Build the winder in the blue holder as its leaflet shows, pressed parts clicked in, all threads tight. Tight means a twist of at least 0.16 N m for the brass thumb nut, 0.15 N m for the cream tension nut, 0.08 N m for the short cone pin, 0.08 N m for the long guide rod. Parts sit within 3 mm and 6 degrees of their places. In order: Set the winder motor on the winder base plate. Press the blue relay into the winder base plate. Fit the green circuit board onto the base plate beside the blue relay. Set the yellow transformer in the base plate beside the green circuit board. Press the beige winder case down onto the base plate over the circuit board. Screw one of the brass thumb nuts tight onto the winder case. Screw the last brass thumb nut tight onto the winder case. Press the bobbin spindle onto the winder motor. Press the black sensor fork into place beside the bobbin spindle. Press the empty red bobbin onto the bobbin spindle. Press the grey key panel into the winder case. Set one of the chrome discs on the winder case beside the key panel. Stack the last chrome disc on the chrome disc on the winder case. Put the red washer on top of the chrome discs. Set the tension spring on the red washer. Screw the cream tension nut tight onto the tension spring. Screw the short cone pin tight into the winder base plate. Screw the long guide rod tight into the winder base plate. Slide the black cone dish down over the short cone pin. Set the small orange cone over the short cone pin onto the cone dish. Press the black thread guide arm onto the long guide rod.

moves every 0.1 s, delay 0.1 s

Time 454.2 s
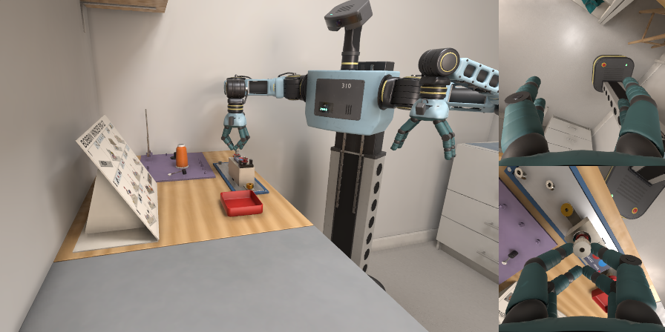C517 R493569541500600500595500470018t519483631i519517631m481507627r481494627e492516618 L622547448500600500429500571112t519566631i519434631m481434631r481566631e693514467

R495499504500542500500t500504499i500493498m500505502r500496502
Rt500503499r500496502
Ri500494498m500503501r500496501
Rt500503499m500503501
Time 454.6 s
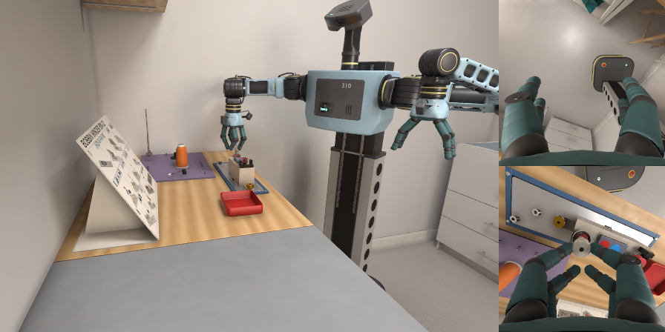C517 R491569542500600500563500422019t519482631i519518631m481512629r481490629e492516619 L623546449500600500429500571112t519566631i519434631m481434631r481566631e693514467

Rt500504499i500493498m500501501
Rt500506498i500491497m500498499r500502499
Rt500507498i500489496m500496498r500504498
R501500500499495500500t500505498i500492497m500497499r500503499
R503500498499475500500t500502499i500497499m500501500r500499500
R507500496499451500500t500499500i500501500m500504501r500496501
